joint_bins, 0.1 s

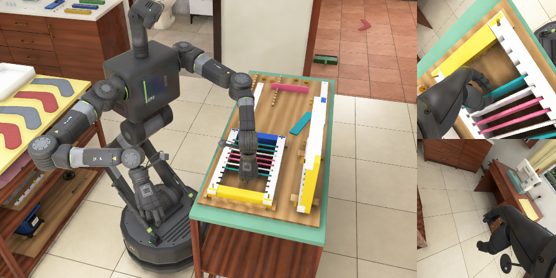R joints 62 77 -64 118 49 -73 66, 455 -390 140, 0 0 -100, 93 -37 0, 50, tips 15 14 124, 24 79 126, 6 80 126, -10 40 66, -21 39 59. L joints 83 5 -94 56 82 -86 -11, 517 57 54, -29 61 -74, -36 64 67, 17, tips 15 -31 125, 23 -63 126, 7 -63 126, -10 -41 64, -21 -39 58. Torso joints 297. Base. Camera 1181 -907 1171, -52 58 -63, 76 65 -3

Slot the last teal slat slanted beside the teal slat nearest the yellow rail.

128 128 128 128 128 128 128 133 128 128 128 128 128 128 128 128 128 128 128 128 128 128 128 131 124 130 123 129 125 126 46 128 128 128 128 128 128 128 128 128 128 128 128 128 128 128 128 128 128 128
